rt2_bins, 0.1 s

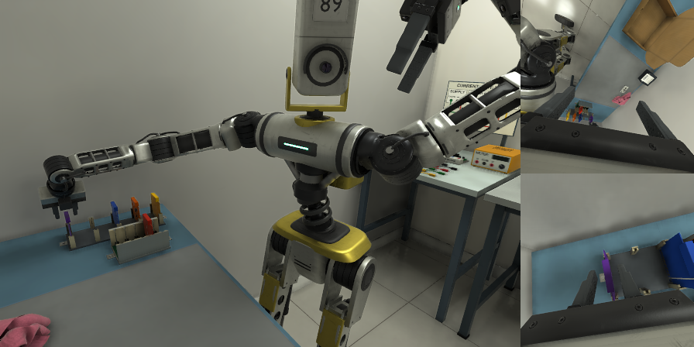R 490 -607 107, -9 -53 -84, -98 19 -1, 38. L 214 265 547, 31 -23 -92, 94 19 27, 110. Base. Camera 720 447 561, -69 -64 -33, -69 73 1

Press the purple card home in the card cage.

0 128 128 126 128 128 128 168 128 128 128 128 128 128 0 128 128 128
